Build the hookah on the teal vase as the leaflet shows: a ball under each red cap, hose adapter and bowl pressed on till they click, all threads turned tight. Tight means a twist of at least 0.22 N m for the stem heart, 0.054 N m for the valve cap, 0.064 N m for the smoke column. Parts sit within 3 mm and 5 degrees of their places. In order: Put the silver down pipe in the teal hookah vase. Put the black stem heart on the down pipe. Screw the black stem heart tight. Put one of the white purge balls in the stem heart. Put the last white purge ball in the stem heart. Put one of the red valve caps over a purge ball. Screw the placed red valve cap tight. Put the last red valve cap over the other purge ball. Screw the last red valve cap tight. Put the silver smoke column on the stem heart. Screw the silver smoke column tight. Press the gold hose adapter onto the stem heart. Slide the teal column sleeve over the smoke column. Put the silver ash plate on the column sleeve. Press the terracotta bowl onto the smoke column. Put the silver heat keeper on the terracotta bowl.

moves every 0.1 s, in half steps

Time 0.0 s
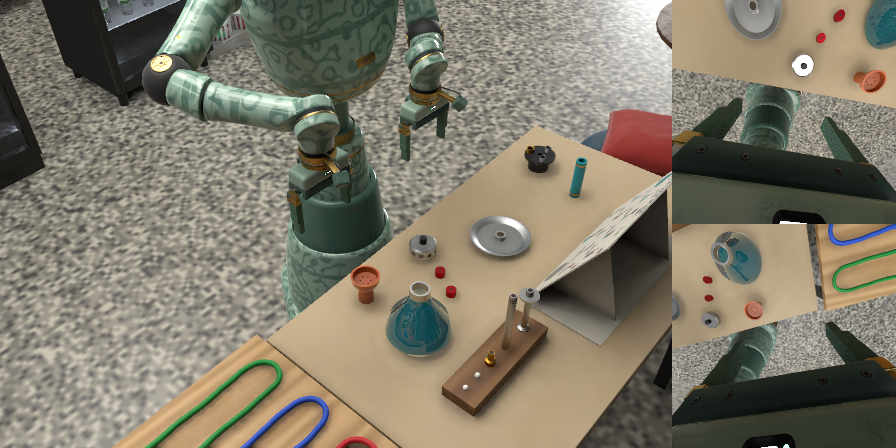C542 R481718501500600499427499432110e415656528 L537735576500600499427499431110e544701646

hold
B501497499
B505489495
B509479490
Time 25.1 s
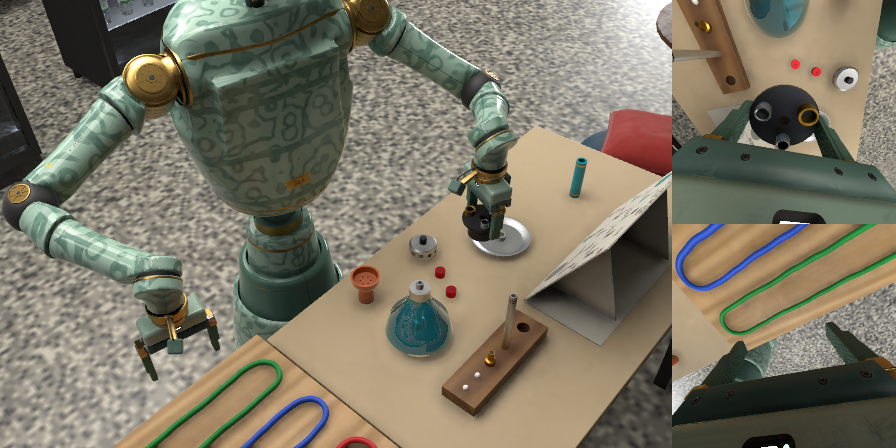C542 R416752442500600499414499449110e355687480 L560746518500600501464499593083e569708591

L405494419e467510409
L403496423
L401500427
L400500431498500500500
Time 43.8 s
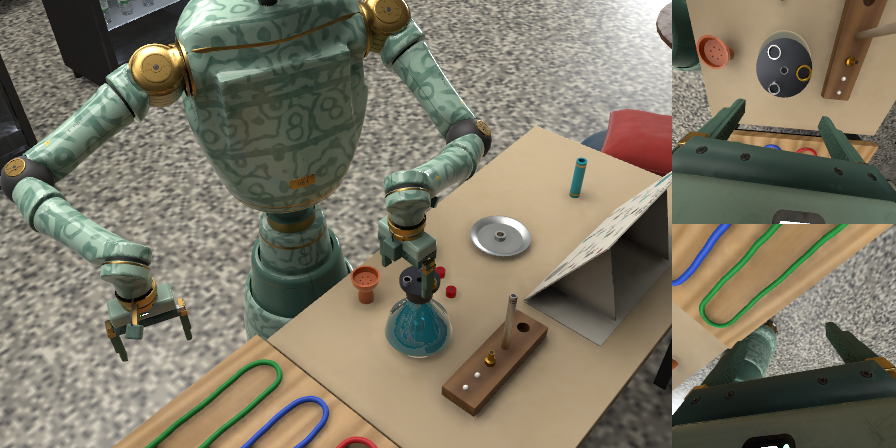C542 R399752453500600499406499466110e347687503 L518746481500600500560500420102e557708541

B506525426
B506524427
B506523431
B505521439
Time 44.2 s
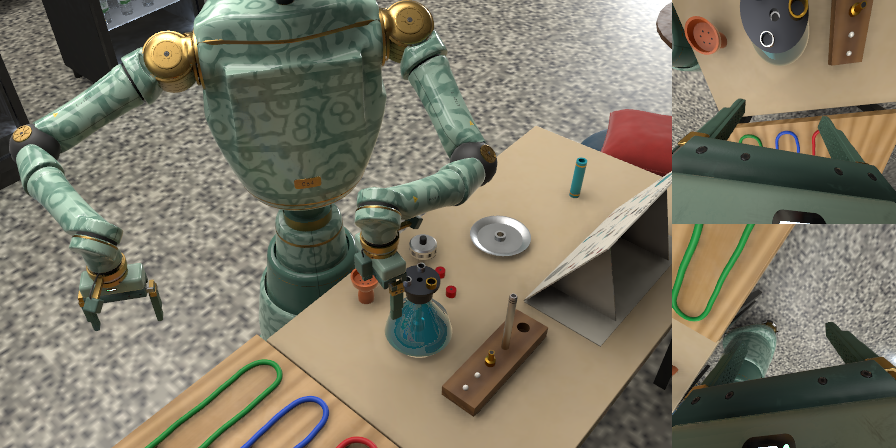C542 R383751469499600499401499487110e342687529 L505746471500600500542500409102e555708521

B504517451
B503512463
B501507477
hold
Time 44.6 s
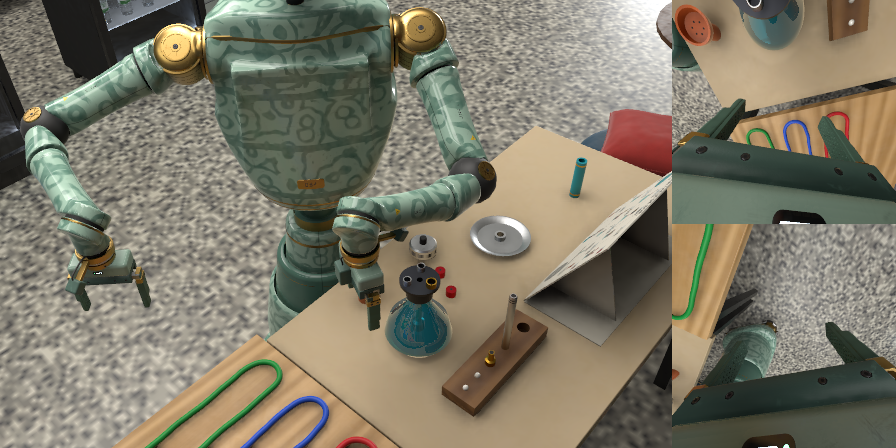C542 R376751478499600499400499498110e342687543 L498746467500600500532500405102e553708511

hold
hold
hold
L518498497500494500500
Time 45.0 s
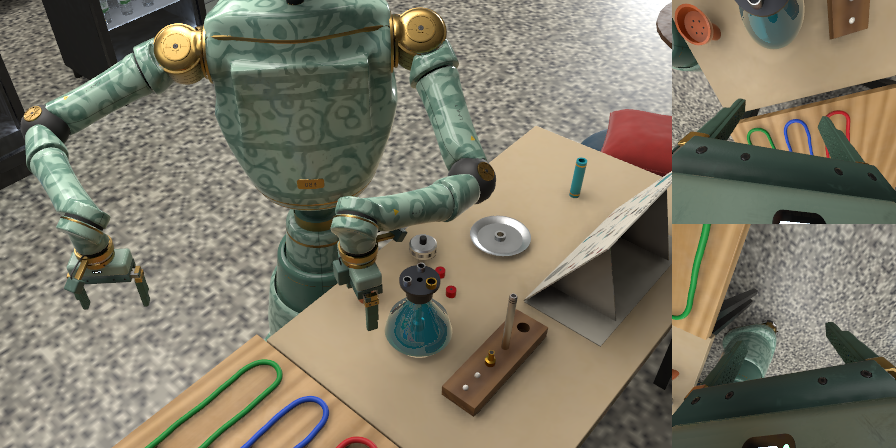C542 R375751479499600499400499499110e342687543 L497746467500600500531500405102e553708511

L538496497500486500500
L566508492500474500500
L590522487500464500500
L606534484500456500500
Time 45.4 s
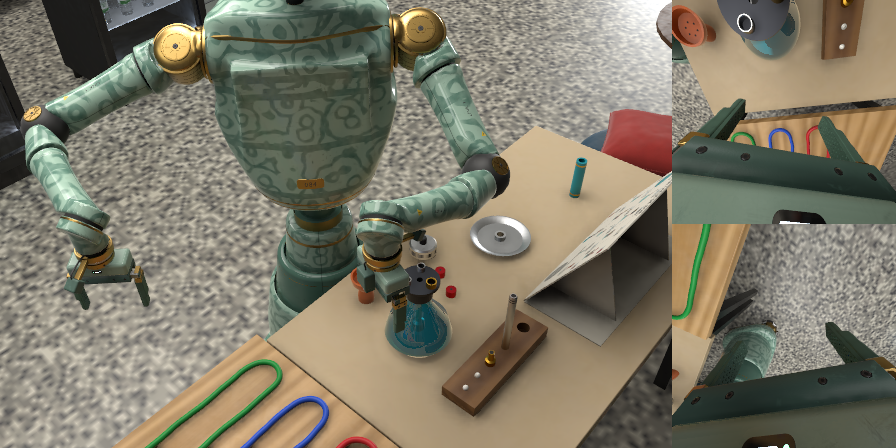C542 R375751479499600499400499499110e342687543 L510748465500600500548500412102e562708514

L608542486500450500500e551516542
L606548486500446498500e541518543
L604554486500444498500
L600560487500444498500
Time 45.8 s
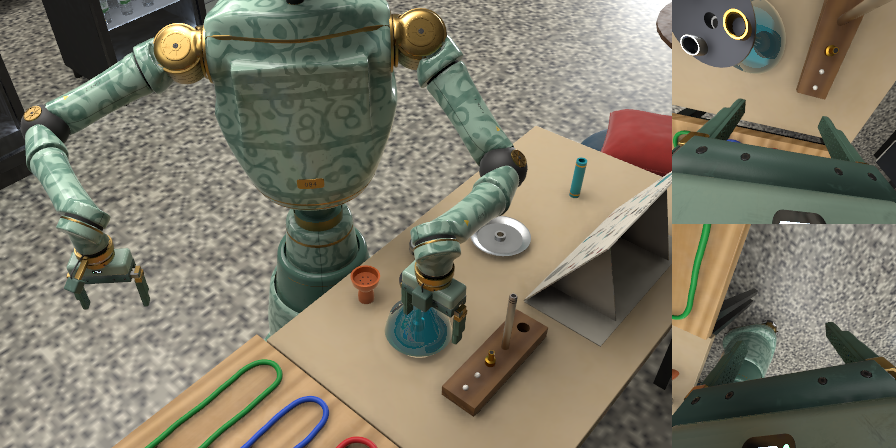C542 R375751479499600499400499499110e342687543 L533758462500600500578500437102e571711523

L594566487498446500500
L586574487498450500500
L570580490498458498500
L546572494498468498500
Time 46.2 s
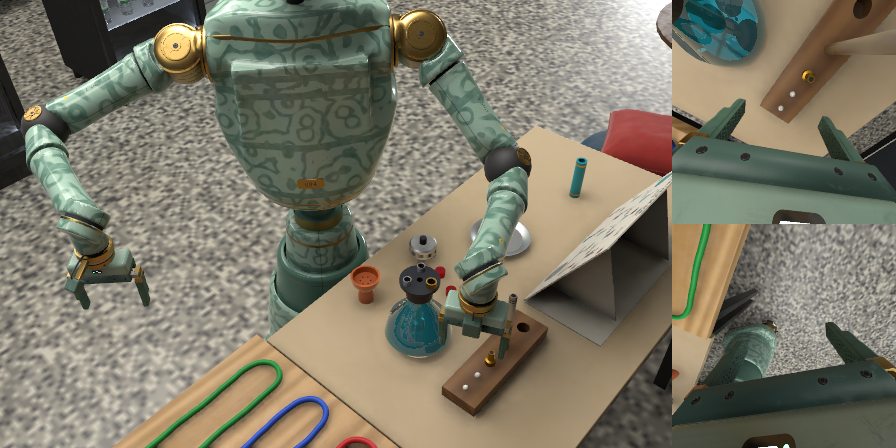C542 R375751479499600499400499499110e342687543 L551774459500600501595501469102e574714528

L522556499498478498500
L506530500
hold
L498500500500500500500
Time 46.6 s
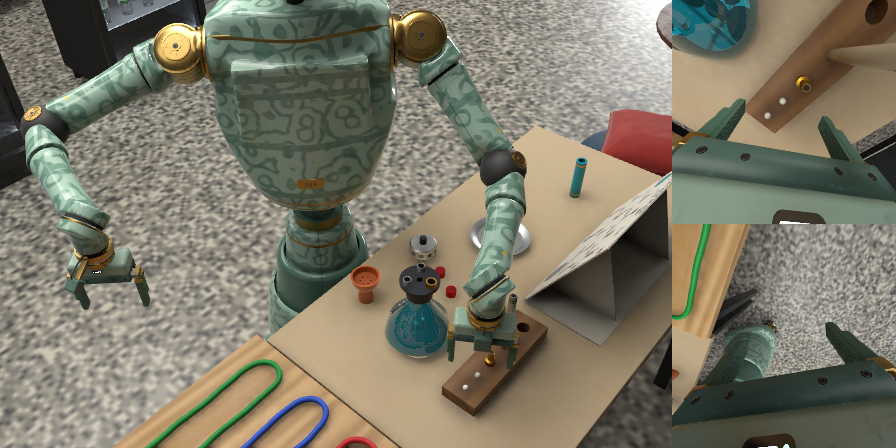C542 R375751479499600499400499499110e342687543 L554782459500600500598500479102e572716529

hold
hold
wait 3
L498500500
hold
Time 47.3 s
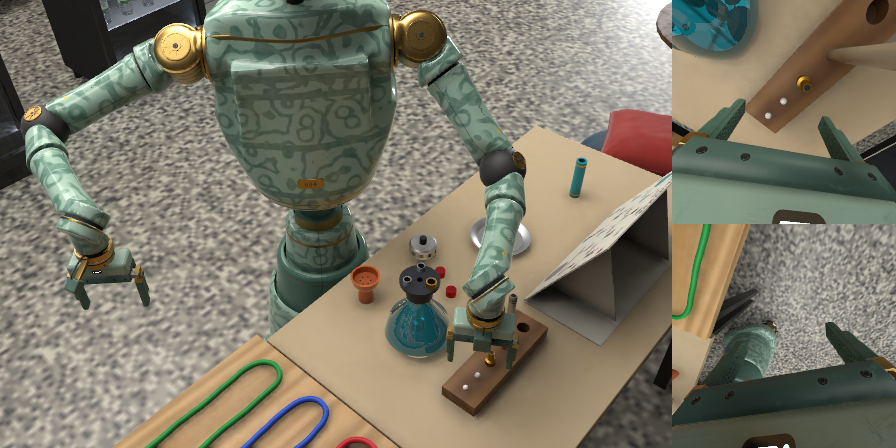C542 R375751479499600499400499499110e342687543 L554782459500600500598500479102e572716528

hold
hold
L500516500498500500460
L500532500498500500460
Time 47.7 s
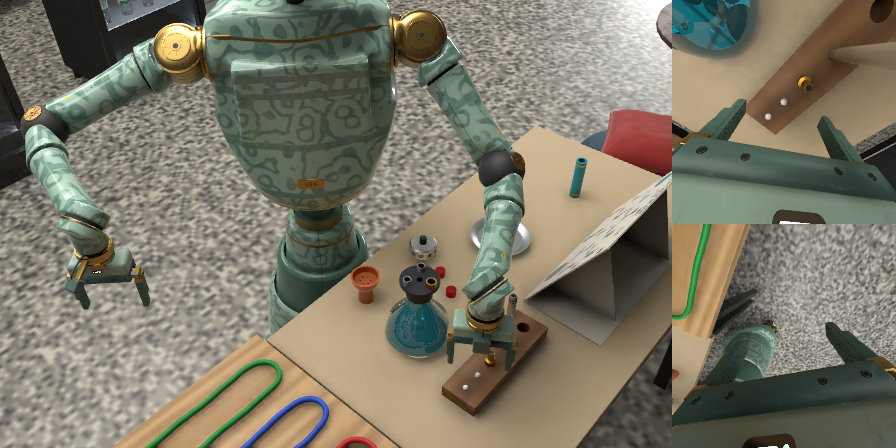C542 R375751479499600499400499499110e342687543 L554784459500600500598500479085e571717528

L500540502500500500460
L500538502500500500460
L500536502498500500467
L500532500
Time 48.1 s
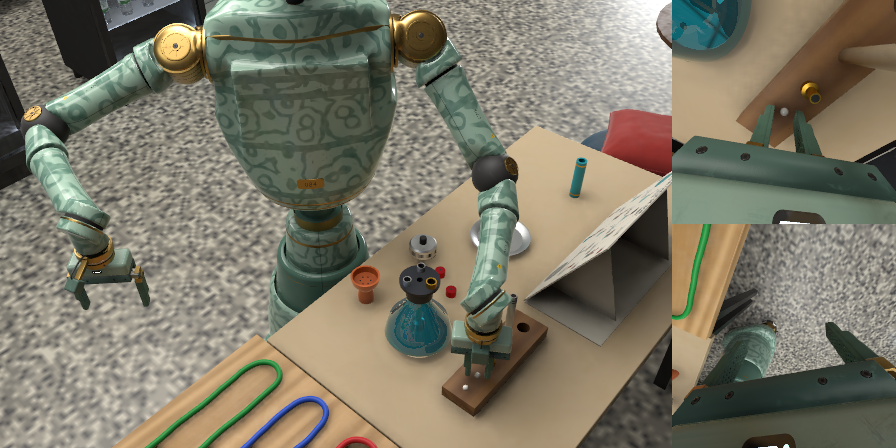C542 R375751479499600499400499499110e342687543 L554793459500600500598500479028e568719528

L500520500
L502506500500500500500
hold
hold
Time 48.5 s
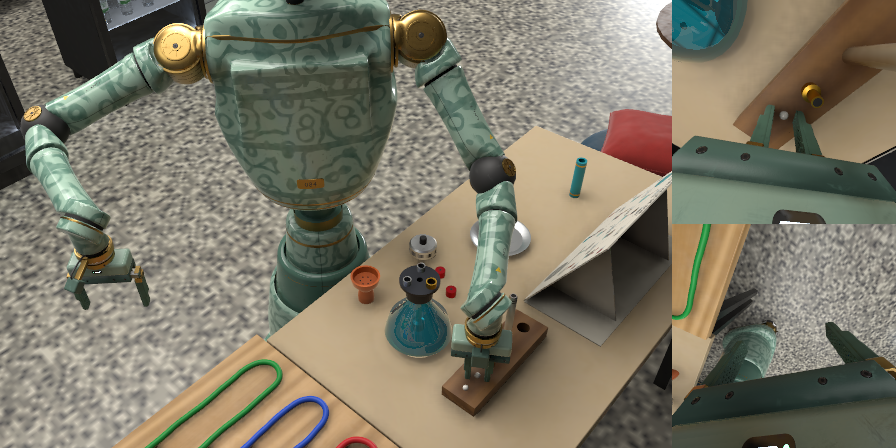C542 R375751479499600499400499499110e342687543 L554794459500600500598500479028e567719528

L500498500500500500482
hold
hold
L500500502
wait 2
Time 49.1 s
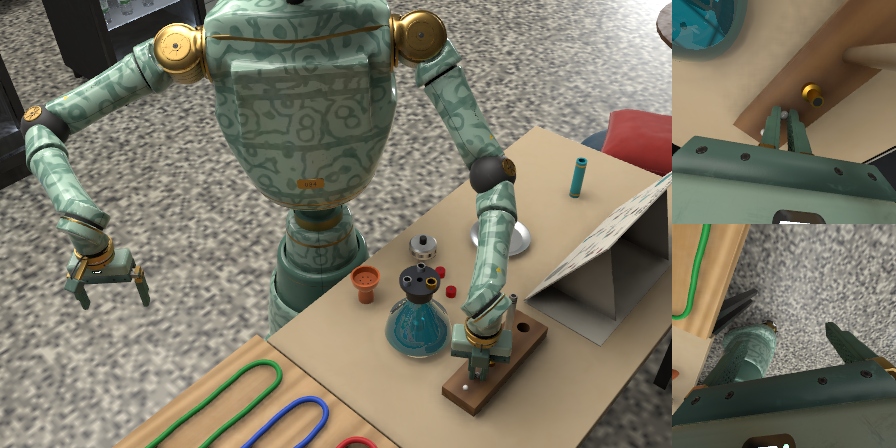C542 R375751479499600499400499499110e342687543 L554794459500600500598500479011e567719528

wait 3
L500502502
hold
hold
L500476502
L500448504
L498416504
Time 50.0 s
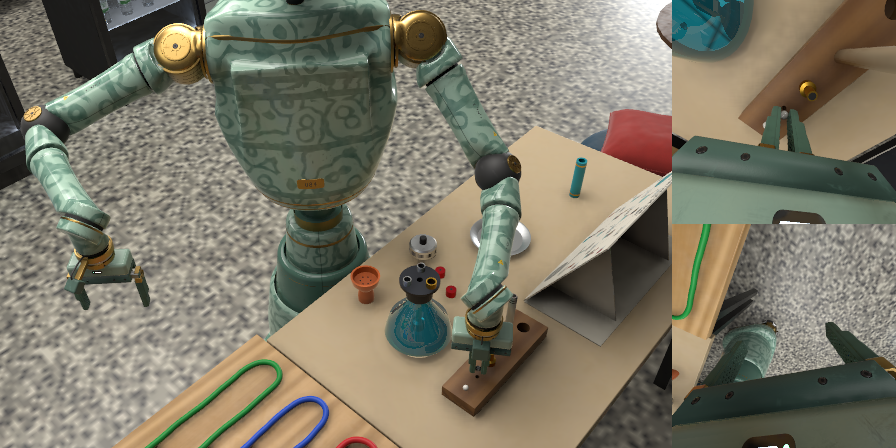C542 R375751479499600499400499499110e342687543 L554787459500600500598500479011e570718529

L492394510
L489382516
L485384527
L477390539
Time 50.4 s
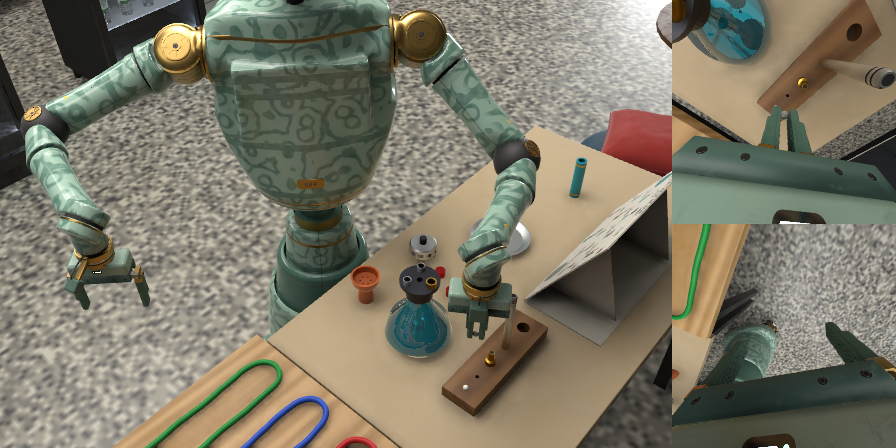C542 R375751479499600499400499499110e342687543 L551763464500600499598500479011e579712531

L470394549
L462404561
L456416574
L449436586
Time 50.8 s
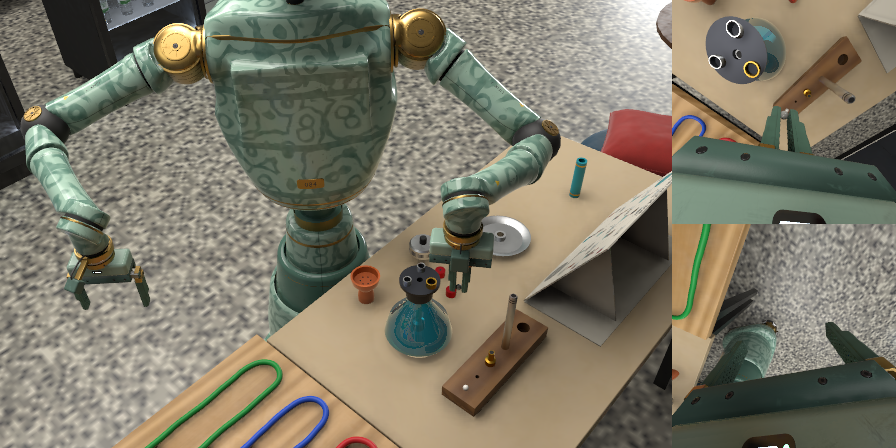C542 R375751479499600499400499499110e342687543 L543744477500600498598499479011e588703533

L443456594
L441486598
L443514592e500514512
L458534567
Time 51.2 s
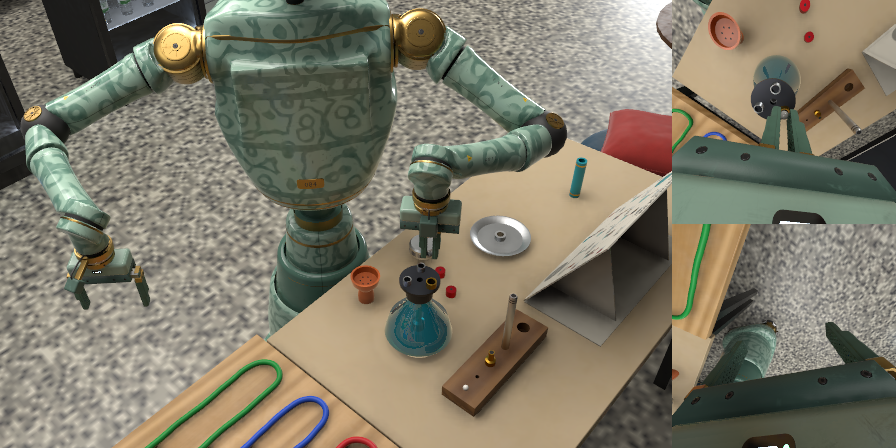C542 R375751479499600499400499499110e342687543 L532742495500600499598499479011e591700535

L475542539
L491528516
L498510506
hold
hold
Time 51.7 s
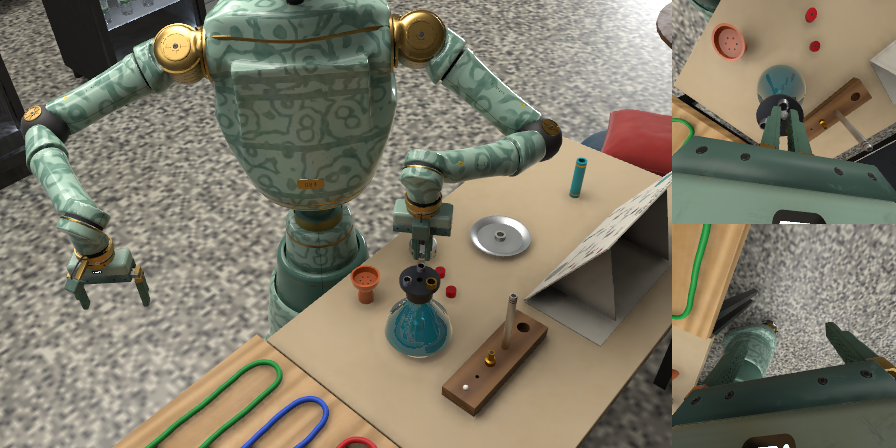C542 R375751479499600499400499499110e342687543 L529748500500600499598500479011e590705537

L498504500
L498510498
L498510498
L498508500
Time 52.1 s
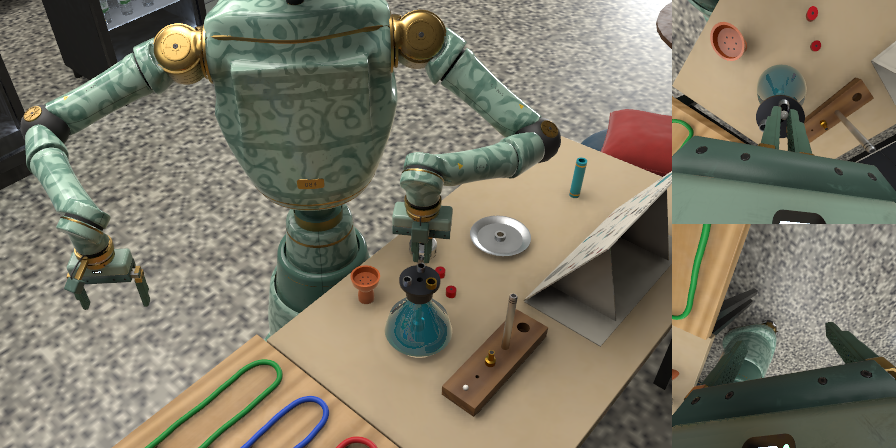C542 R375751479499600499400499499110e342687543 L528749499500600500598500479011e590706537

L498510500
L500512500
L500514500
L500514502
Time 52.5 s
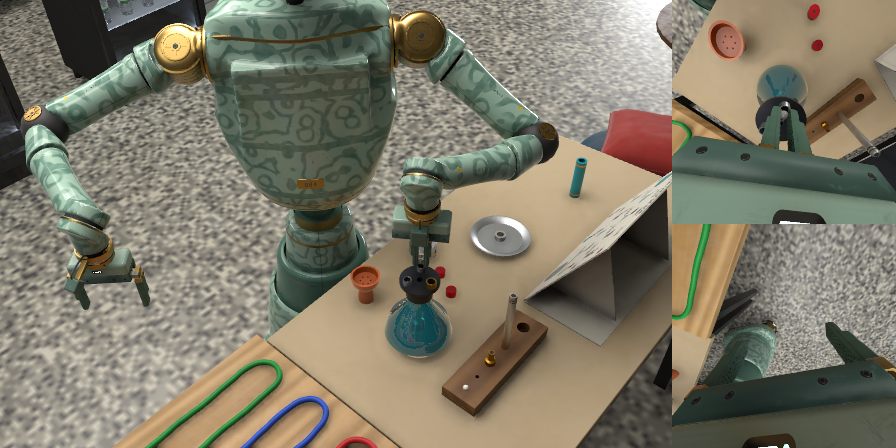C542 R375751479499600499400499499110e342687543 L528752499500600500598500479011e589707538

hold
hold
L500500500
hold
L500500500502500500511
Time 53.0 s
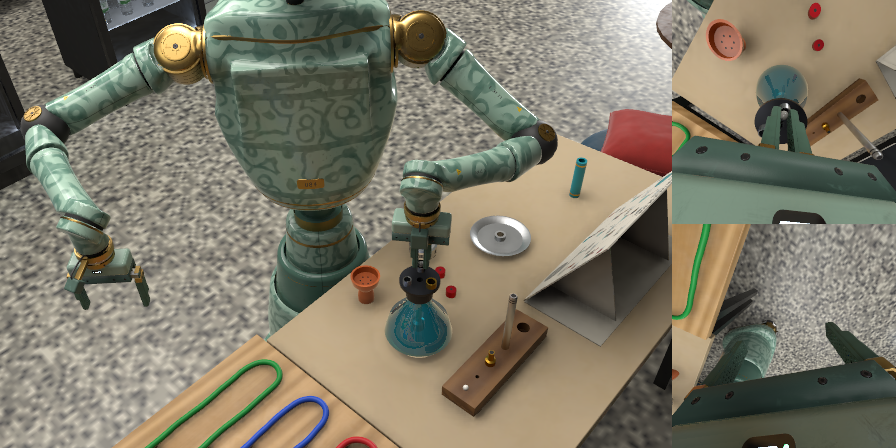C542 R375751479499600499400499499110e342687543 L528753499500600500598500479011e589708539

hold
hold
hold
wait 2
L500478502500500500506
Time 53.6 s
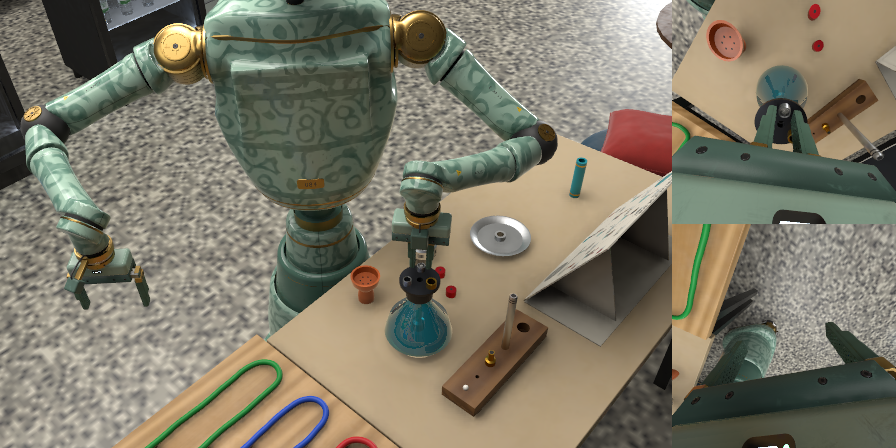C542 R375751479499600499400499499110e342687543 L528753499500600501598500479022e589708538

L502454496
L513442470
L522444439500498500500
L533462415e489484470
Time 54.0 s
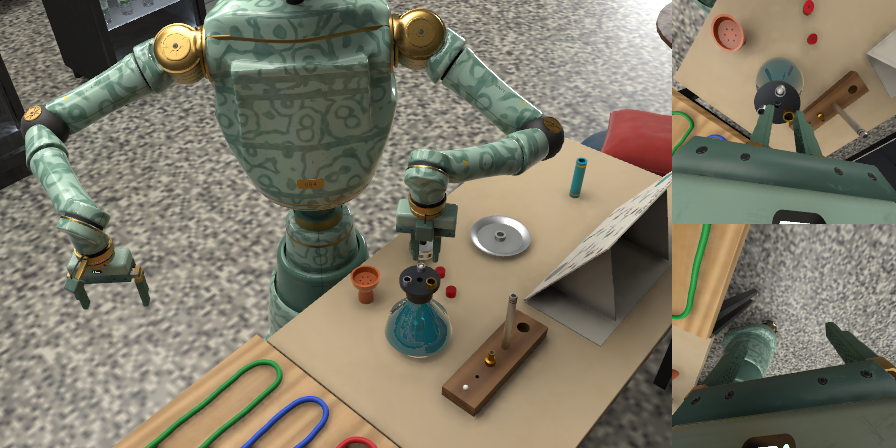C542 R375751479499600499400499499110e342687543 L531742493500600500598500479028e590701533

L539486403
L541514399
L539532399
L535552407
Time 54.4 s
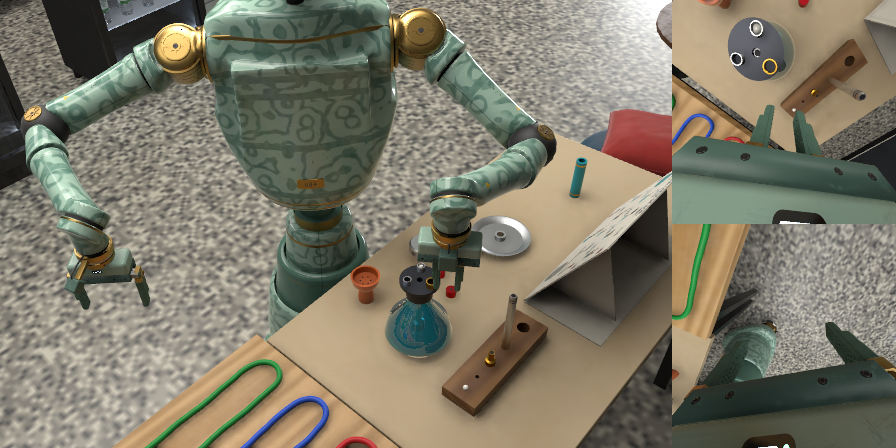C542 R375751479499600499400499499110e342687543 L538743474500600501598501480028e583703527

L533568415
L530586429
L524598445
L517606461
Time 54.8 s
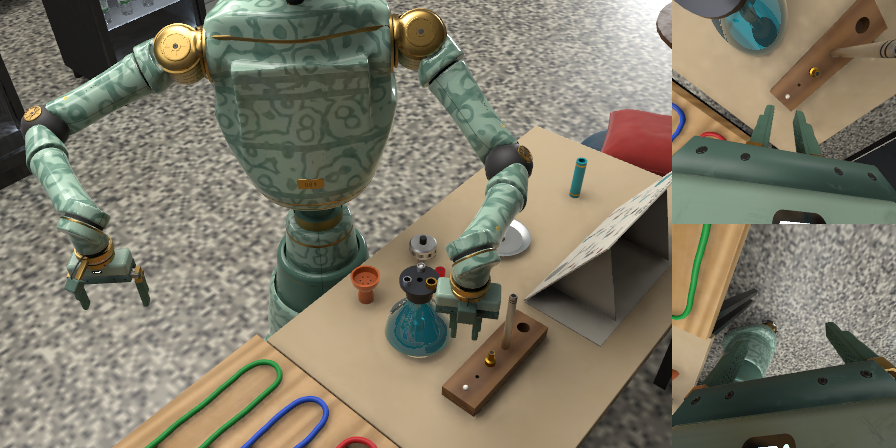C542 R375751479499600499400499499110e342687543 L545761456499600502598501480028e572710522

L511606474
L508592486
L504570494
L502540498
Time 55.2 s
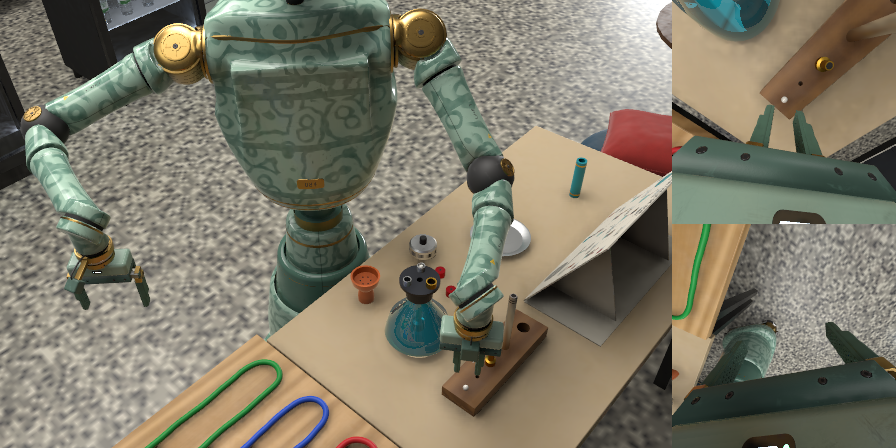C542 R375751479499600499400499499110e342687543 L547780452499600502598501480028e564715521

hold
hold
hold
L502518502498500500500
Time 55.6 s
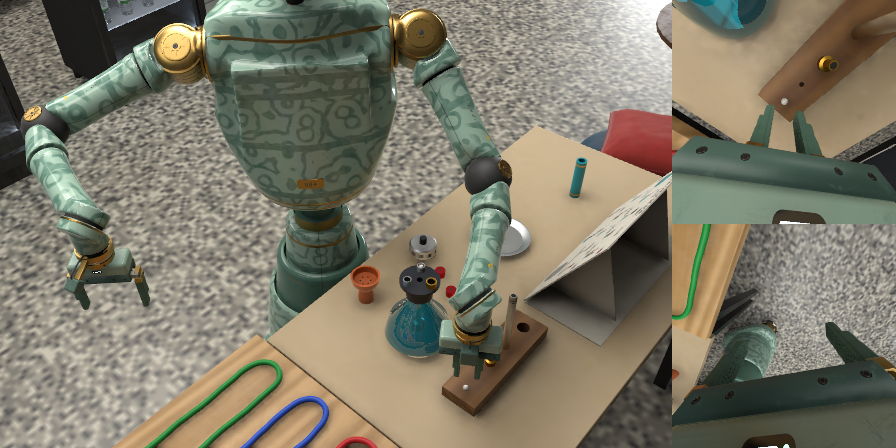C542 R375751479499600499400499499110e342687543 L547782452500600501598500480028e563715521

L502534502
L500540502498500500500
L500538502
L500538502
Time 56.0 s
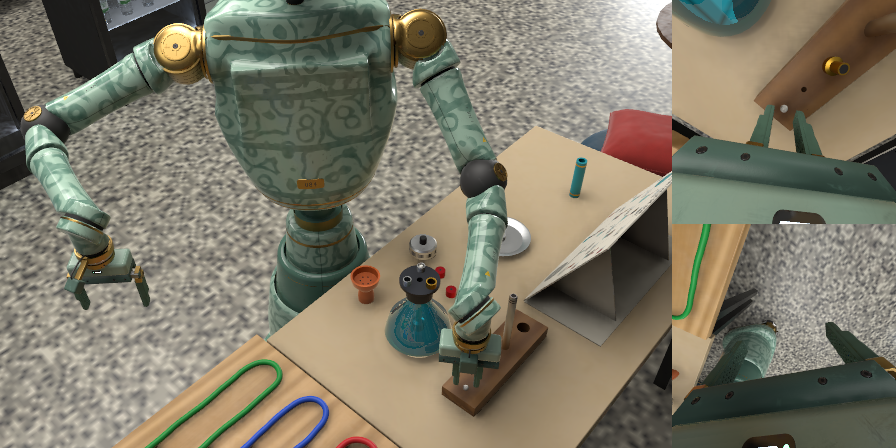C542 R375751479499600499400499499110e342687543 L547790452500600500598500480028e561717521

L500534500
L500520500
L500506500
hold
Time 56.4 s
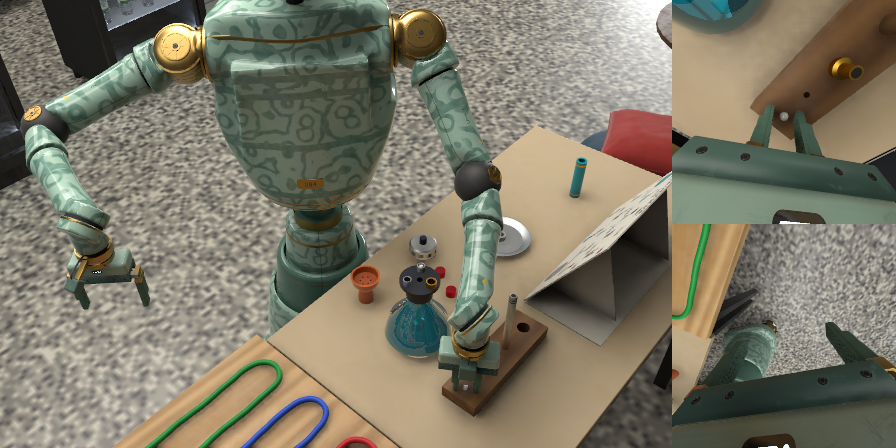C542 R375751479499600499400499499110e342687543 L547794452500600500598500480028e558717520

hold
L500502500500500498481
hold
hold
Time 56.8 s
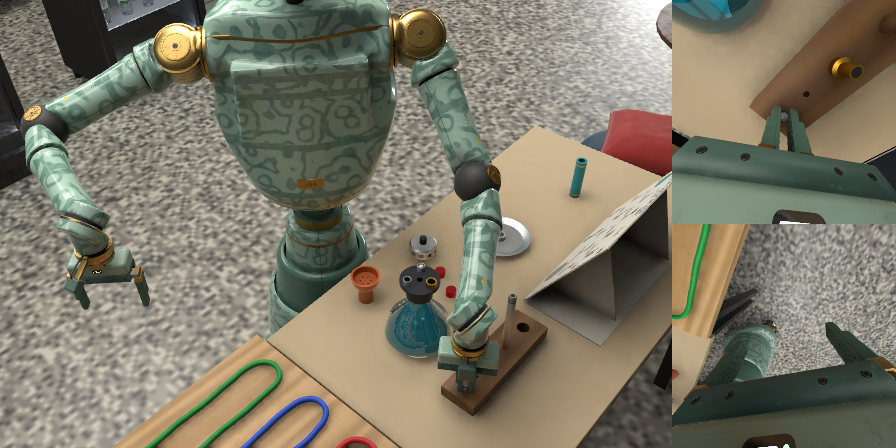C542 R375751479499600499400499499110e342687543 L547794452500600500598500479011e558717520

hold
hold
hold
L502476502
L500446502
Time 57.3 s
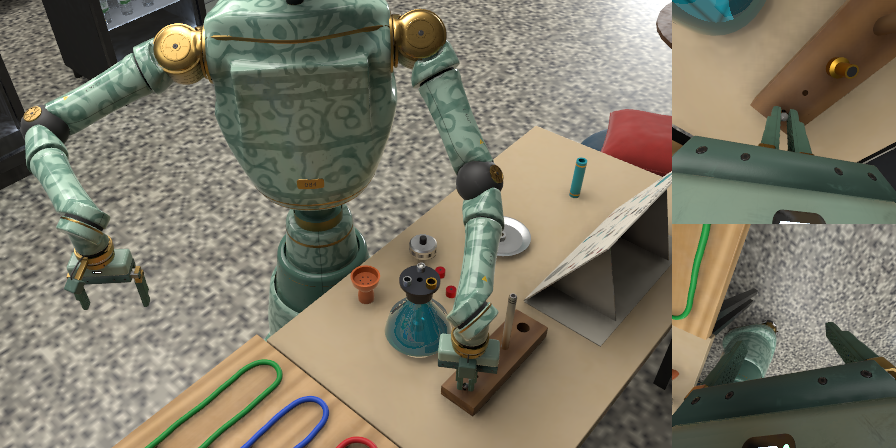C542 R375752479499600499400499499110e342687543 L547791452500600499598499480011e559717521

L496414508
L489392516
L481384529
L473386541
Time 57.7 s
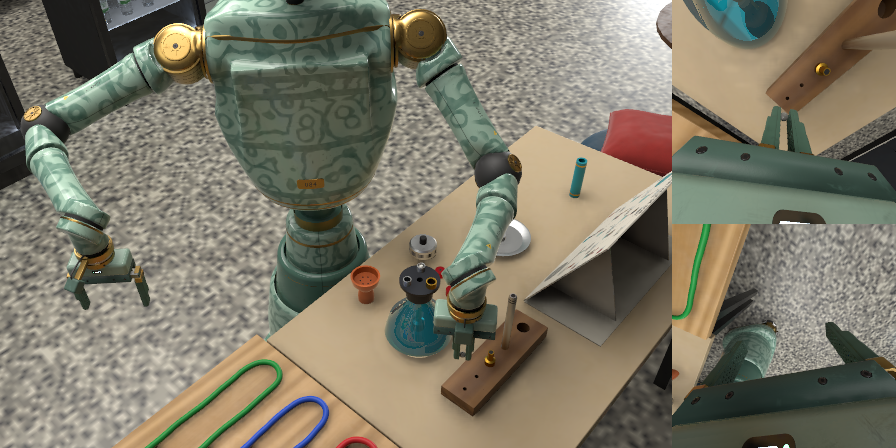C542 R375751479499600499400499499110e342687543 L544769456501600498598499480011e569715524

L464396555
L456408568
L447422582
L441440590
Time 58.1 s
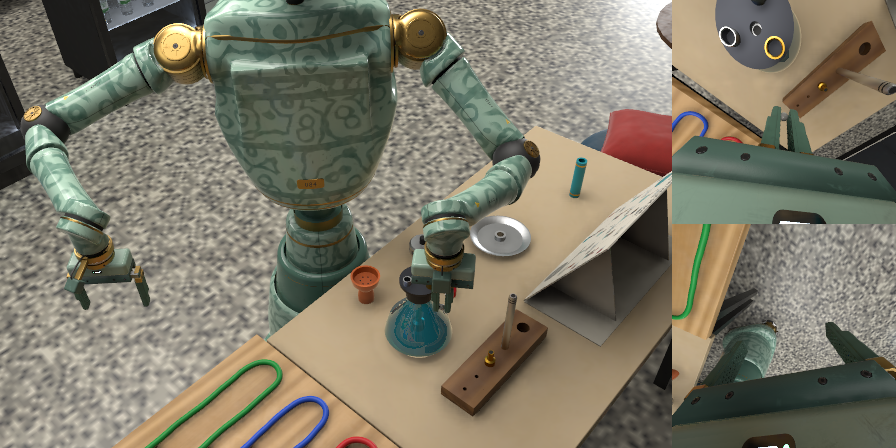C542 R375751479499600499400499499110e342687543 L534750471501600498598499480011e578710527

L435460596
L437478598
L451496580
L466510555
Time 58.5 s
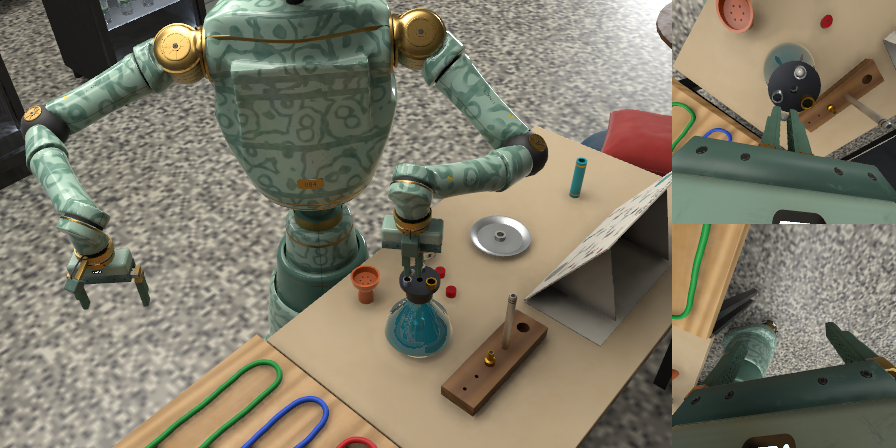C542 R375751479499600499400499499110e342687543 L523747487501600498598499480011e581707528

L481510529
hold
L500500502
Le498508504
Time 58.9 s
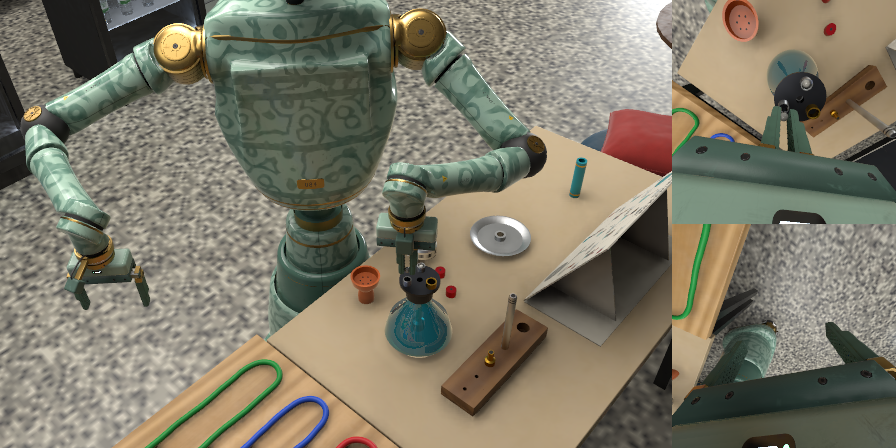C542 R375751479499600499400499499110e342687543 L521748491501600499598499480011e581708529

hold
hold
L498504500
L496508498
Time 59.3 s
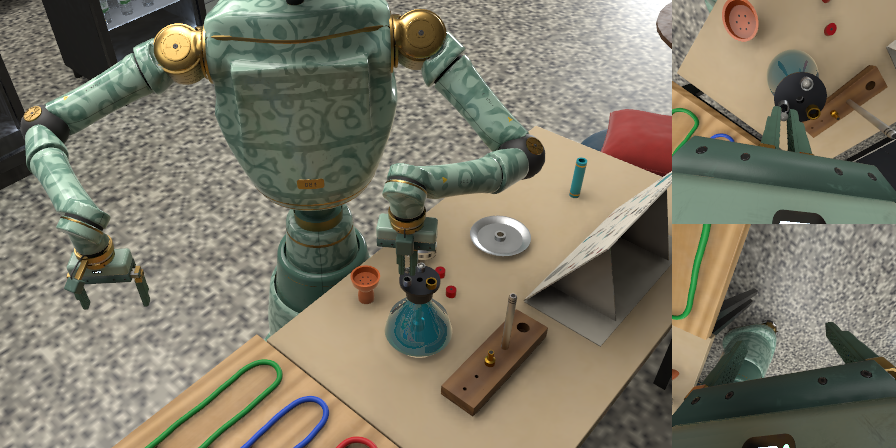C542 R375751479499600499400499499110e342687543 L521749491500600499598499480011e581709529

L498508498502500502500
L498508498
L500510500
L500512500
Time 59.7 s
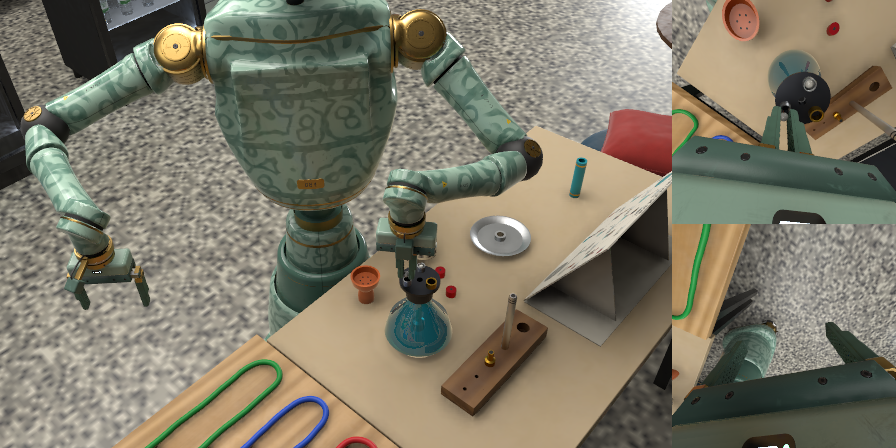C542 R375751479499600499400499499110e342687543 L520751490500600500598501480011e580711530

L500514500
L500514502
hold
L500502500
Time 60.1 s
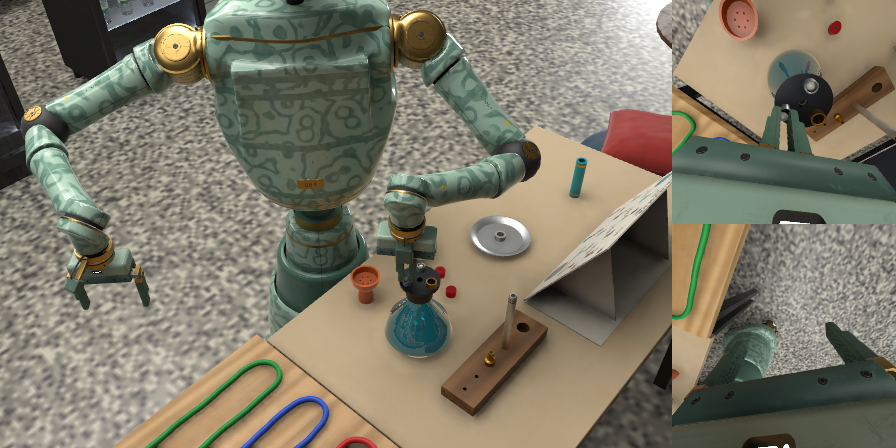C542 R375751479499600499400499499110e342687543 L520753490500600500598500480011e579712531

hold
hold
L500498502500500500511
hold
hold
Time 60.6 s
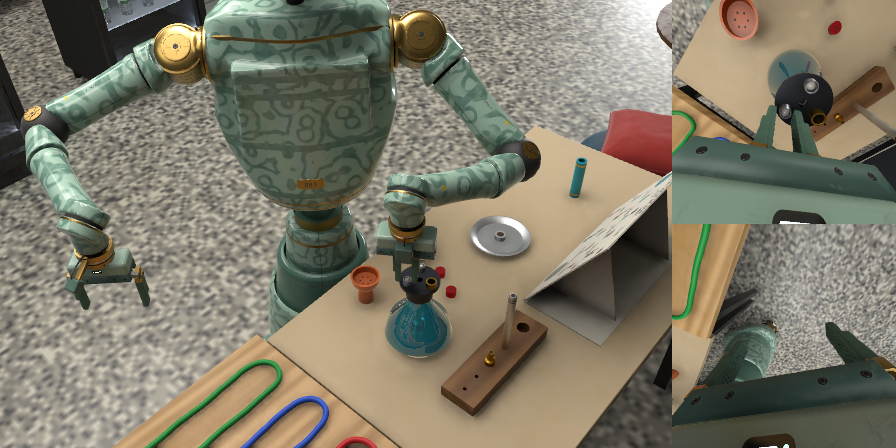C542 R375751479499600499400499499110e342687543 L520753490500600500598500480022e579712531

L500500500
hold
hold
L506478500500502500522
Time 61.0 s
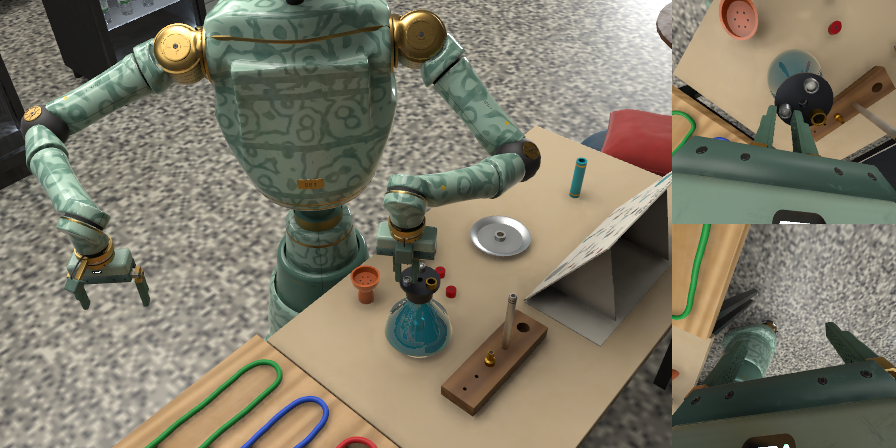C542 R375751479499600499400499499110e342687543 L520753490500600500598500480022e579712531

L518458495
L553458484498502500500
L591470477500506500500e547472532
L615482476502508500500e552478548
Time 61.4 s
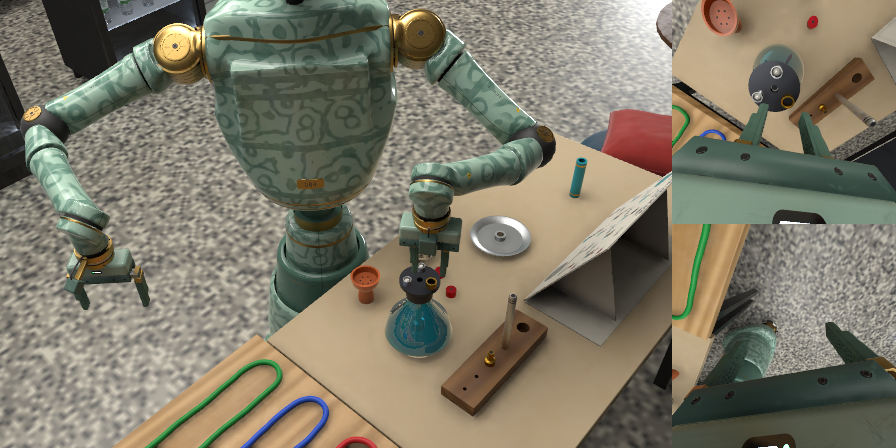C542 R375751479499600499400499499110e342687543 L534745486499600500597500476044e586706533

L621488476500508500500
L621492480500508500500
L624494486500508500500
L626498496500508500500
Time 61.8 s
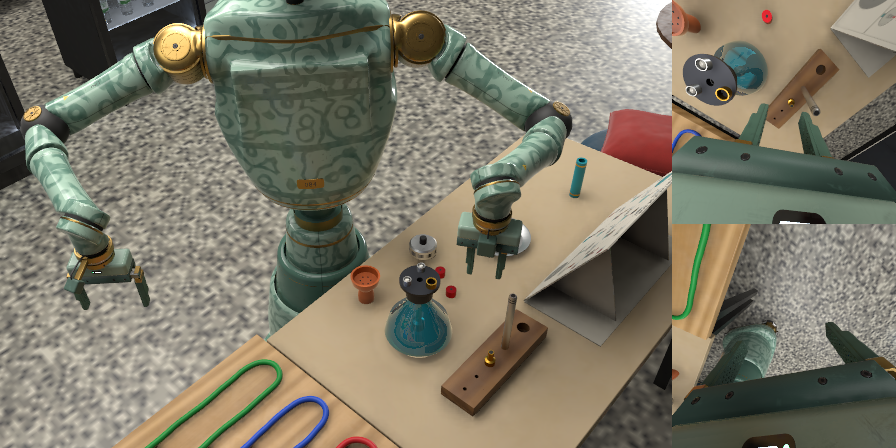C542 R375752479499600499400499499110e342687543 L560744483499600500596501470044e596700544

L622502508500510498500e534480557
L607514536498510498500
L580528567500510500500
L533536591500510498500
